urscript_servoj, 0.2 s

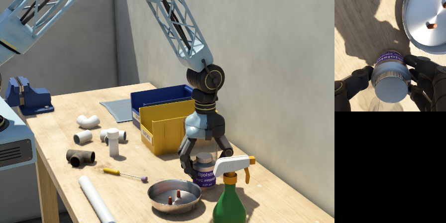R joints 22 41 11 111 -15 29 -150, 656 -138 61, 0 0 -100, -87 50 1, 63, tips 0 -43 176, 30 34 178, 0 44 178, -30 33 178. Torso joints 613. Camera -148 -1385 776, 45 82 -34, 87 -49 -2
servoj([0.3823, 0.7180, 0.1939, 1.9416, -0.2581, 0.5103, -2.6258])
rq_move(149)
set_thumb([0.000, -0.043, 0.176])
set_index([0.030, 0.034, 0.178])
set_middle([0.000, 0.044, 0.178])
set_ring([-0.030, 0.033, 0.178])
set_torso([0.613])

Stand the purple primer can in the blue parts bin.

rq_move(178)
set_thumb([0.000, -0.021, 0.170])
set_index([0.030, 0.027, 0.176])
set_middle([0.000, 0.025, 0.175])
set_ring([-0.030, 0.026, 0.176])
